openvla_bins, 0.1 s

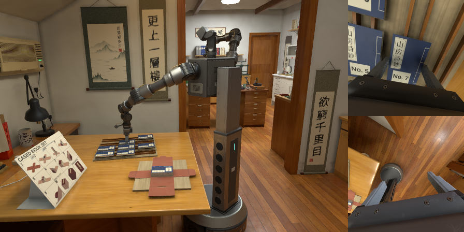R 357 -472 2323, 2 97 25, 72 -19 67, 110. L -387 207 1911, -2 97 24, -15 -24 96, 84. Base. Camera 706, -2 -97 -25

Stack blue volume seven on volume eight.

128 128 128 128 128 128 255 128 126 127 128 128 128 189 128 128 128
